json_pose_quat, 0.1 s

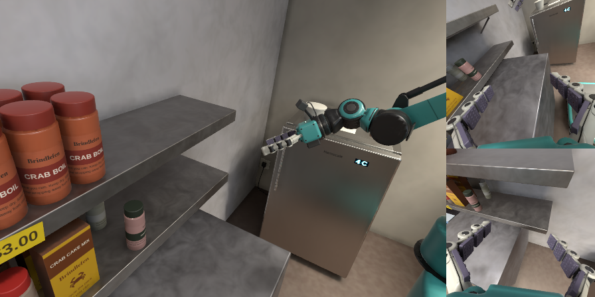R 566 -174 190, 78 32 -54, 22 -95 -24, 116. L 399 272 93, 45 -81 -38, -89 -41 -17, 116. Camera 352 526 549, 40 -79 -46, -87 -49 9
{"right": {"position": [0.566, -0.174, 0.190], "rotation": [0.159, -0.877, -0.042, -0.452], "gripper": 0.116}, "left": {"position": [0.399, 0.272, 0.093], "rotation": [0.238, 0.672, -0.487, 0.505], "gripper": 0.116}}

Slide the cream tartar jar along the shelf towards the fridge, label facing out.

{"right": {"position": [0.566, -0.174, 0.164], "rotation": [0.159, -0.876, -0.042, -0.452]}, "left": {"position": [0.399, 0.271, 0.067]}}
